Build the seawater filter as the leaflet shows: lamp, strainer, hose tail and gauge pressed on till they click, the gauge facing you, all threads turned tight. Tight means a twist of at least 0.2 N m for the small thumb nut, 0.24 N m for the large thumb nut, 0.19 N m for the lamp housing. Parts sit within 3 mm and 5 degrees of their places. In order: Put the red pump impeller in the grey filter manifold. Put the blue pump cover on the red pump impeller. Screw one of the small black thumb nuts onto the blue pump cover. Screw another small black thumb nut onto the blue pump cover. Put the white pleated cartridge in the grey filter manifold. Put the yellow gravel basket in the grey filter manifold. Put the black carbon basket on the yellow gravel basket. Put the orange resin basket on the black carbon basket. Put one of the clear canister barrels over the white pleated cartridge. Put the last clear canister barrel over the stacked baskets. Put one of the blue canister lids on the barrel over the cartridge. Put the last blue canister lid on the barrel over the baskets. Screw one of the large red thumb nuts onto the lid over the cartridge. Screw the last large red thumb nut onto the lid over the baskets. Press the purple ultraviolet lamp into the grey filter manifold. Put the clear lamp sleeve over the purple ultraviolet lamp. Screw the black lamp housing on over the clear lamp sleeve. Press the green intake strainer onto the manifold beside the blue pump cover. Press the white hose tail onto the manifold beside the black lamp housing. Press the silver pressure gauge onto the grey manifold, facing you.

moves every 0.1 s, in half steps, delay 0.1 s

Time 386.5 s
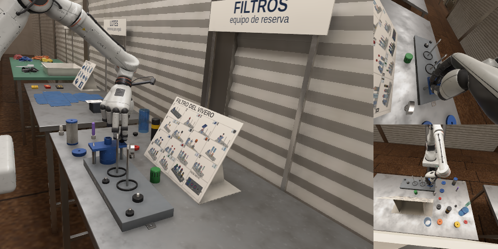C517 R445594502501600500496500400008t519554674i534579676m508586678r486561579l469560572e384479466

R498508499499512502500t499502500i499499500m500494498r500499503l501499503
R498508499500510500500t500503499i499498499m500493497
Rt500504499r500499502l501499502
Rt501505498i499497499m500492496
hold
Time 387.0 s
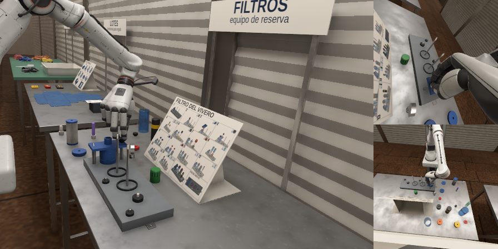C517 R446593502501600500487500401002t522559673i533579676m508586677r486559583l470558576e385480467

R499498498500500500500t501507498i499496499m500490496
hold
Rt501509497i498495498r499501499l500501499
R500500500t501510496m499490496
Rt501511496i498494498m499489496r500501498
R499498498t502512495m500489495
Rt502513495m500488495l501500499
Rt502514494i499493497
Rt502515494r499501499
Rt502514494i499494497r499500499
Rt500504498i499501499m500495497r500499503l501499502
Rt499489502i500510501m500504499r500499506l501498508
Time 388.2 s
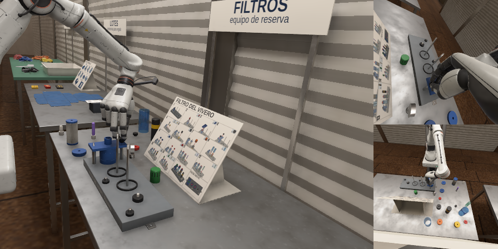C517 R445593502501600500487500401002t523558673i533578676m509585677r485560581l469558574e385480467

Rt499482503i501514502m500508500r500497511l500498506
Rt499479504i501515503m500509501r500498508
Ri501507501m500505501r500498505l500500502
Rt500496501r500500502l501500502
Rt500501500i500499500l501500502
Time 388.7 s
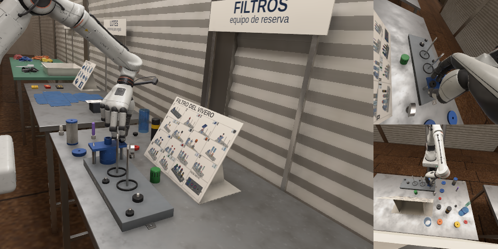C517 R445593502501600500487500401034t521538677i534594678m509593677r486557593l469556581e385480467

Rl501500502
Rl500500502
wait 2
R496514499499484502500
R496528499499464502500
R496522499502434501500
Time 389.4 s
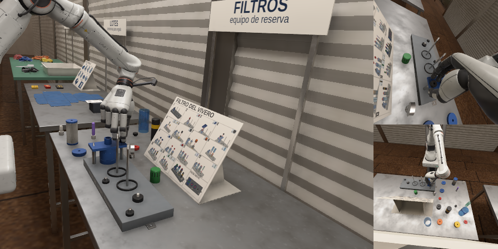C517 R445595502500600500495500400032t522539677i534593678m509593677r486557594l469556584e385480467

R496508499502406501500
R495508496499394502500
R491508495499394502500t493501500i501502501
R488508492502394501500t490503499i500501500
R485506485500398500500t487505499i500498499m500499500r500500497l501500498
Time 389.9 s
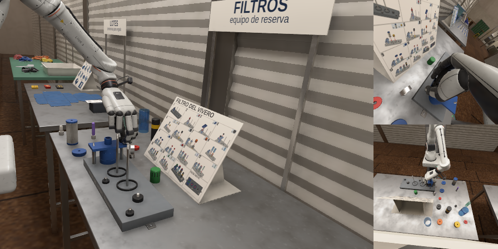C517 R446596503500600500574500433028t536543676i534593678m509591677r486557594l469556584e372470457

R484506483498420501500t484505499i499496499m500498500r500500496l501501496
R485504481499448502500t481504499i500496499m500498500r500500496
R490504483500474500500t486516495i499492498m500494499r500500496l501501496
Rt491531490i499488497m499488496r500500496l501501497
Rr500501496l501501497
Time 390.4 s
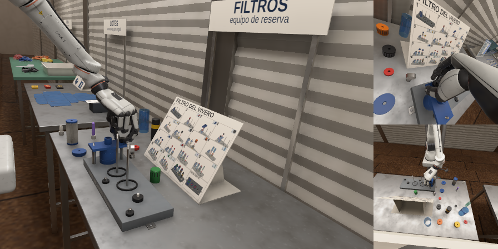C517 R444596503500600500598500479026t534541676i533586676m509591676r486557588l470557579e364464444

Rt491531490r500501496l500501497
Rr500501496l500501497
Ri499498499r500501496l500501497
hold
Rr499501497l500501497
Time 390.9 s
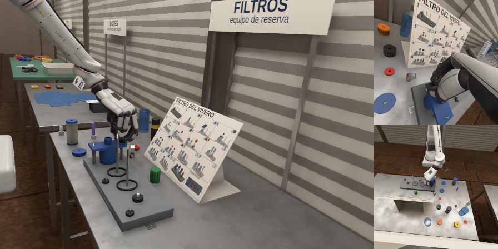C517 R444596503500600500598500479022t534542677i532580675m508590676r486558582l469559574e364463444

R501506484498504499500
R502506484498516499500r499502498
R502506486498530499500
R504506487498540501500
R504506485498542501500
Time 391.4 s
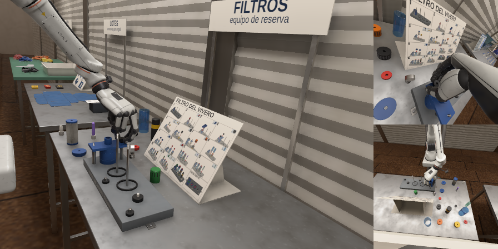C517 R444596504500600501594500466022t531542677i532579674m508591676r485560579l469560572e365464446

R502506484496542501500
R502506484496544499500
R503506482498544499500
R501506482498544501500
R501506484498544501500
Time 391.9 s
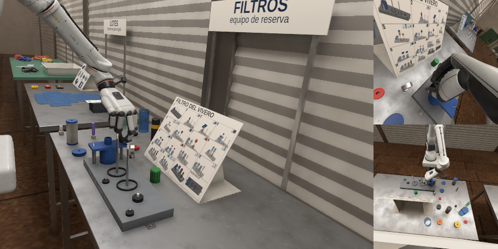C517 R446596504500600501575501434023t524540677i532578674m509591676r485560579l469560572e370468454

R504506487498542499500
R504504487498542499500
R504504487498542501500
R504504487498544501500t506532489r500501500
R502504484498544499500
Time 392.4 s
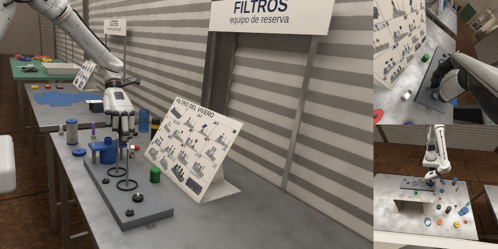C517 R446597503499600501545501411021t516541676i532577673m508590676r485560579l469560572e376473461

R502504484498542499500
R502504486498542499500
R499498498500494500500
hold
R497498495
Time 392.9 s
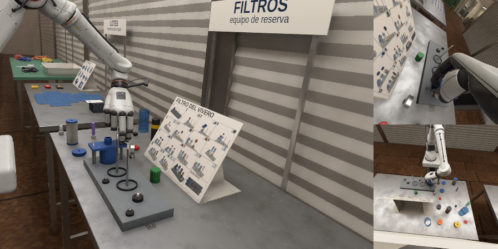C517 R447596503498600500532501405020t512542676i532577674m508591676r486561580l469560572e380476465

hold
hold
R499498498500500500500
hold
hold
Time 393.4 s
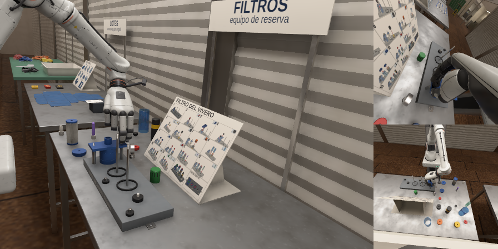C517 R446596503498600500534501406021t513543676i532579674m508592677r486561580l469560572e379475464

hold
R499498498500500500500
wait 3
Rt510528491m500485495
Rt509525492i500501500m500487496r500500501l501499501
Rt508513497i501506502m500493498r501498506l500500504
Rt507500500i501512503m500499500r501497512l501497509
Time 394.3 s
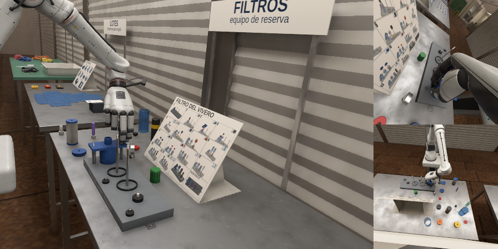C517 R446596504498600500535501406021t514544676i532580674m509593677r486561580l469560572e379475464

Rt507496501i501513504m500500501l501497510
Ri501509502l500497507
Rr499500503l500498504
Ri501504501l500500502
Rr499500502l501500501
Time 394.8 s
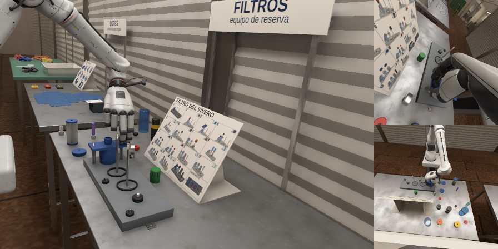C517 R446596503498600500534500406031t521541676i534592678m509594678r486558592l469555584e379475464

Ri500503501
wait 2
R498488499502504499500i501503501m500499499
R499466504t500499500
R499462531501494498500t500495500i500505500m500504499
R498476572501484498500i500503499
R493500596500476500500t500496500
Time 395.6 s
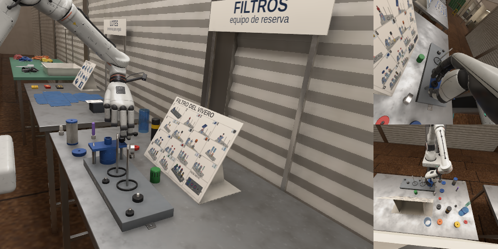C517 R447591506499600501534501406035t521539676i534596679m509594678r486558594l470556585e378475464

R493516604500470500500
R493524604502468501500
R495528605502464499500
R494530602502462499500
R492532602504462499500
